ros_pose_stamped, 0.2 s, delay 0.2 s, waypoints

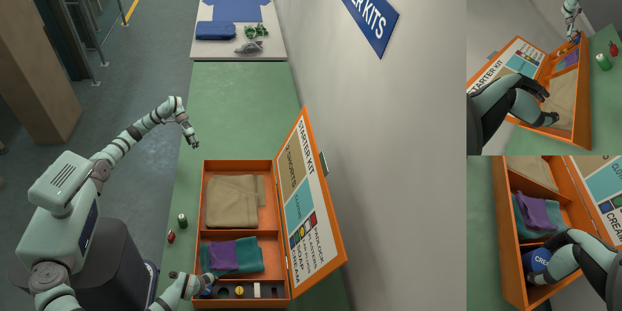R 578 -178 85, -10 -8 -99, 77 63 -13, 45, tips 13 9 105, 18 65 105, 3 67 105. L 490 419 242, 16 -20 -97, -62 74 -26, 32, tips 13 -17 104, 18 -62 105, 3 -62 105. Base. Camera 677 -549 1238, 1 67 -74, 100 0 0
right_pose: {position: {x: 0.5780, y: -0.1777, z: 0.0848}, orientation: {x: -0.426, y: -0.903, z: 0.058, w: 0.026}}
right_gripper: {position: 0.0447}
right_thumb: {thumb_x: 0.0130, thumb_y: 0.0087, thumb_z: 0.1047}
right_index: {index_x: 0.0180, index_y: 0.0654, index_z: 0.1053}
right_middle: {middle_x: 0.0035, middle_y: 0.0665, middle_z: 0.1054}
left_pose: {position: {x: 0.4901, y: 0.4185, z: 0.2421}, orientation: {x: -0.337, y: 0.933, z: -0.123, w: 0.041}}
left_gripper: {position: 0.0322}
left_thumb: {thumb_x: 0.0129, thumb_y: -0.0170, thumb_z: 0.1043}
left_index: {index_x: 0.0181, index_y: -0.0617, index_z: 0.1051}
left_middle: {middle_x: 0.0033, middle_y: -0.0619, middle_z: 0.1054}
base: {forward: 0.0000, left: 0.0000, turn_left: 0.000}

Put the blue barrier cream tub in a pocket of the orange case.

right_pose: {position: {x: 0.5780, y: -0.1777, z: 0.0748}, orientation: {x: -0.426, y: -0.903, z: 0.058, w: 0.026}}
right_gripper: {position: 0.0304}
right_thumb: {thumb_x: 0.0133, thumb_y: 0.0229, thumb_z: 0.1036}
right_index: {index_x: 0.0171, index_y: 0.0572, index_z: 0.1036}
right_middle: {middle_x: 0.0031, middle_y: 0.0613, middle_z: 0.1044}
left_pose: {position: {x: 0.4904, y: 0.4182, z: 0.2421}, orientation: {x: -0.336, y: 0.933, z: -0.122, w: 0.045}}
left_gripper: {position: 0.0321}
left_thumb: {thumb_x: 0.0130, thumb_y: -0.0158, thumb_z: 0.1042}
left_middle: {middle_x: 0.0034, middle_y: -0.0620, middle_z: 0.1051}
base: {forward: -0.0001, left: 0.0000, turn_left: 0.000}
